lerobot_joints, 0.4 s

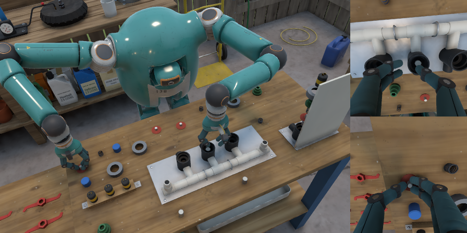R joints 70 117 -73 125 98 -61 -64, 329 -455 871, 1 0 -100, 0 100 0, 6, tips 0 -12 145, 12 11 147, -12 11 147. L joints 101 41 -65 95 -90 95 -23, 485 37 929, -2 -2 -100, -12 -99 2, 26, tips 0 23 147, 12 -20 146, -12 -20 147. Torso joints 433. Base. Camera 1012 -249 1725, -65 19 -73, 37 93 -9
{"right_j1.pos": 70.5, "right_j2.pos": 117.4, "right_j3.pos": -73.5, "right_j4.pos": 124.5, "right_j5.pos": 98.3, "right_j6.pos": -60.6, "right_j7.pos": -64.2, "right_grip.pos": 5, "right_thumb_x.pos": 0.0, "right_thumb_y.pos": -12.4, "right_thumb_z.pos": 145.3, "right_index_x.pos": 11.5, "right_index_y.pos": 10.5, "right_index_z.pos": 146.8, "right_middle_x.pos": -11.5, "right_middle_y.pos": 10.6, "right_middle_z.pos": 146.8, "left_j1.pos": 100.6, "left_j2.pos": 41.5, "left_j3.pos": -65.4, "left_j4.pos": 94.5, "left_j5.pos": -90.2, "left_j6.pos": 95.2, "left_j7.pos": -22.7, "left_grip.pos": 21, "left_thumb_x.pos": 0.0, "left_thumb_y.pos": 23.3, "left_thumb_z.pos": 146.5, "left_index_x.pos": 11.5, "left_index_y.pos": -20.0, "left_index_z.pos": 146.4, "left_middle_x.pos": -11.5, "left_middle_y.pos": -20.0, "left_middle_z.pos": 146.6, "t1.pos": 433.2, "forward.pos": 0.0, "left.pos": 0.0, "turn_left.pos": 0.0}

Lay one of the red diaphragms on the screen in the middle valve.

{"right_j1.pos": 73.9, "right_j2.pos": 120.0, "right_j3.pos": -68.1, "right_j4.pos": 125.5, "right_j5.pos": 103.6, "right_j6.pos": -67.8, "right_j7.pos": -64.6, "right_grip.pos": 0, "right_thumb_x.pos": 0.0, "right_thumb_y.pos": -7.3, "right_thumb_z.pos": 143.8, "right_index_x.pos": 11.5, "right_index_y.pos": 5.6, "right_index_z.pos": 145.1, "right_middle_x.pos": -11.5, "right_middle_y.pos": 6.1, "right_middle_z.pos": 145.4, "left_j1.pos": 98.3, "left_j2.pos": 51.9, "left_j3.pos": -62.6, "left_j4.pos": 102.8, "left_j5.pos": -87.4, "left_j6.pos": 96.5, "left_j7.pos": -24.7, "left_grip.pos": 19, "left_thumb_x.pos": 0.0, "left_thumb_y.pos": 21.2, "left_thumb_z.pos": 145.6, "left_index_x.pos": 11.5, "left_index_y.pos": -20.0, "left_index_z.pos": 146.4, "left_middle_x.pos": -11.5, "left_middle_y.pos": -19.6, "left_middle_z.pos": 146.7, "t1.pos": 433.3, "forward.pos": 0.0, "left.pos": -0.2, "turn_left.pos": 0.0}
